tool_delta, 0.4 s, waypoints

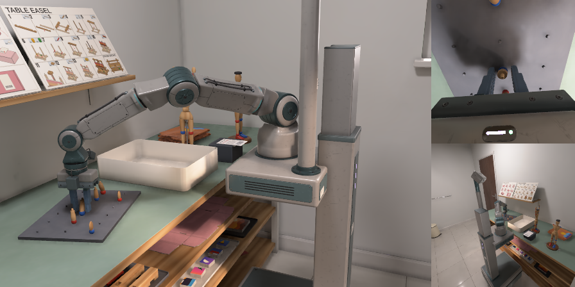R -431 531 1190, 1 100 0, 99 -1 -14, 29. Base. Camera 564, -1 27 96, 100 3 0

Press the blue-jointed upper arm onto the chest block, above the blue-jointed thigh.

R500500495500500499471 B500500500
